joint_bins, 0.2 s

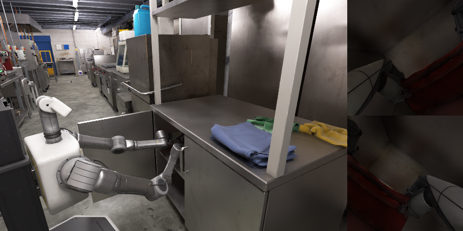R joints 50 13 -35 56 -29 -50 73, 907 -148 547, 59 -14 -80, 77 -19 60, 4, tips 16 37 135, 26 55 136, 7 59 137, -12 50 131. L joints 64 6 -29 28 7 -11 31, 970 58 546, 58 -18 -80, -76 23 -60, 3, tips 16 -38 135, 26 -56 136, 10 -58 137, -11 -52 131. Torso joints 331. Base. Camera -95 -934 1280, 65 69 -32, 72 -69 -2

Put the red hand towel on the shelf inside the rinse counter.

122 128 127 132 121 128 133 0 128 128 128 128 128 128 128 128 128 128 128 128 116 128 136 144 112 123 132 1 128 128 129 128 128 128 128 128 128 128 128 128 128 128 128 128
